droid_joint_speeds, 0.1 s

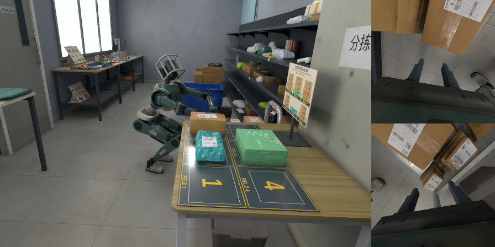R joints 90 40 -112 84 90 -68 -27, 518 -242 465, 2 -4 -100, 95 -32 3, 74. L joints 77 23 -98 89 69 -80 4, 488 89 452, 12 9 -99, -90 -41 -15, 44. Torso joints 21. Base. Camera 885 -2108 1307, -29 90 -34, 95 31 3

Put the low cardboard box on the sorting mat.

[-0.32, -0.07, -0.06, 0.01, -0.19, 0.22, 0.38, 0.33, -0.21, -0.01, -0.12, -0.11, -0.22, 0.19, -0.05, 0.60, 0.001, 0.000, 0.000, 0.00]
